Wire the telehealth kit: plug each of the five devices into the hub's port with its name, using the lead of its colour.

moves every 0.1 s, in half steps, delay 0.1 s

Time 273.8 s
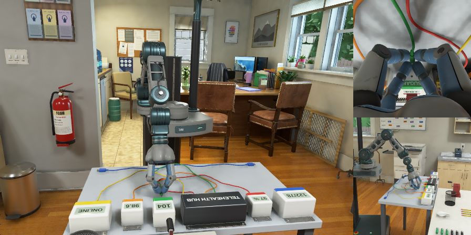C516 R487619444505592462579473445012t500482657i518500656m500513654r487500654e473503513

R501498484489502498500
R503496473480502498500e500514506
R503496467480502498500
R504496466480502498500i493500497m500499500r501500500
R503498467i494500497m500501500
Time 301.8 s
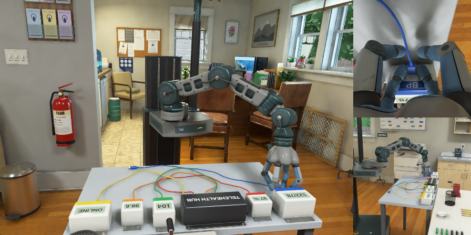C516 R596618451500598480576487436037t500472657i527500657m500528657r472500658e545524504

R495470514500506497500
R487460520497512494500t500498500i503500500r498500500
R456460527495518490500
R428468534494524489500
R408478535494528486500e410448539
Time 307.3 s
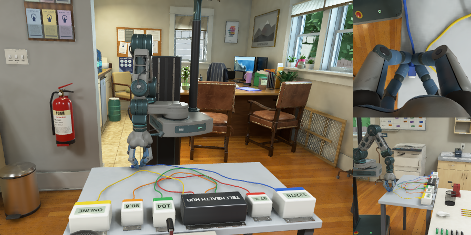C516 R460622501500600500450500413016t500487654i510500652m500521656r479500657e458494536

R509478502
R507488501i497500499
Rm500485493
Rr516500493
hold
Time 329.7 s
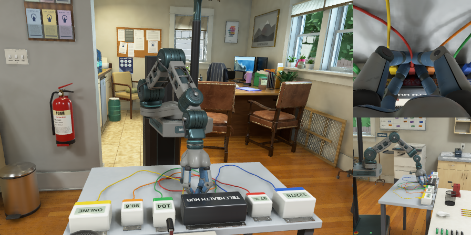C516 R518620439504596471580480443013t500487656i510500654m500519658r481500658e492509505

R500500500t500488502i514500503m500506500r494500500
R500500503t500490502i513500503m500506500r494500500
Rt500495501i506500502r495500501
R500498503t500499500m500501500r498500500
R500496503
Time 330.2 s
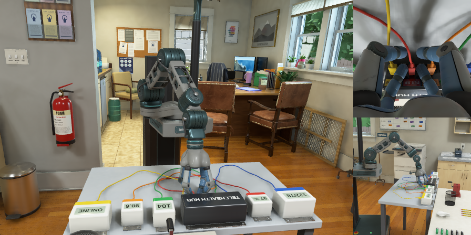C516 R518620439504596471580480443033t500474658i525500657m500526657r474500657e492508506

R499490504r501500500
R499484507
R498472511499500499500
R498460520496500499500t500494500i506500500m500506500r494500500
R496442534493500499500t500482500i518500500m500518500r482500500
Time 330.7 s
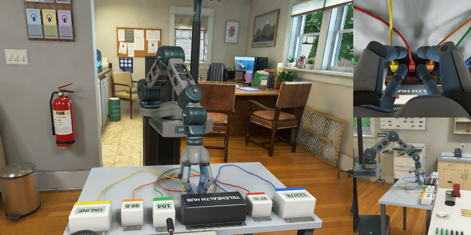C516 R517616441504596471580479443032t500474657i526500658m500526657r475500657e490506508

R492430550491500498500t500483500i518500500m500518500r482500500
R490428564490500499500
R490432573490500499500
R491436578490500499500
R491436578491500498500
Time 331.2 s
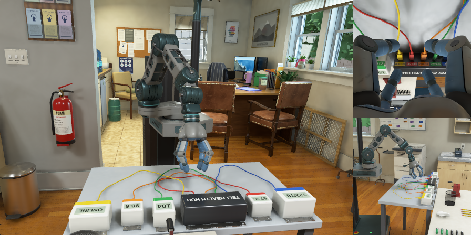C516 R515597457506592461579472446069t500456657i544500658m500544657r456500658e481489532

R489440577491502498500
R490444570493500499500
R492456556494500500500
R495470538497500500500
R499486518
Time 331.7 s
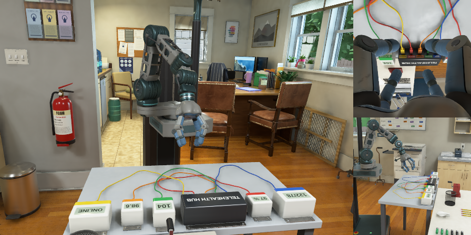C516 R513583474508589454578466448070t500456657i544500658m500545657r456500658e472483549

R499496504500500500500
hold
hold
hold
hold
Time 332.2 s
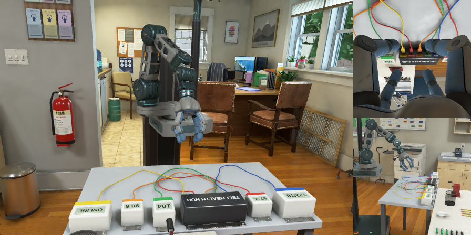C516 R512581476508588454578466448070t500456657i544500658m500545657r456500658e470482552

hold
hold
hold
hold
hold
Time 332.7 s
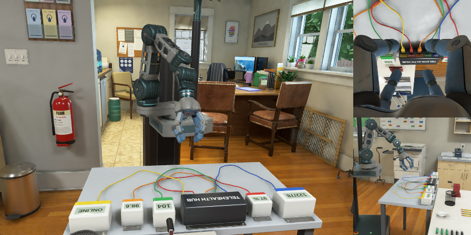C516 R512581476508588454578466448070t500456657i544500658m500545657r456500658e470482552

done
